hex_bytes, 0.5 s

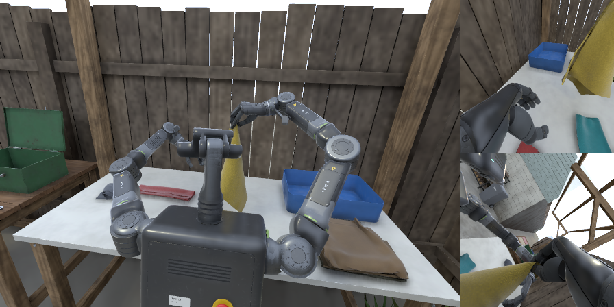R 25 195 853, -62 75 24, -77 -53 -34, 0, tips 16 44 124, 23 54 127, 2 48 124, -13 47 122, -27 49 109. L -153 429 984, 29 82 -49, -86 0 -51, 48, tips 15 -15 124, 21 -78 125, 4 -78 125, -12 -78 121, -28 -80 109. Base. Camera 641, 1 35 94, 100 -4 0

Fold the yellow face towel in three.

800800800800800800FFF8008008008008008008008008008008008008008008008008008008008008007FF800800800800800800800800800800800800800800800800800800
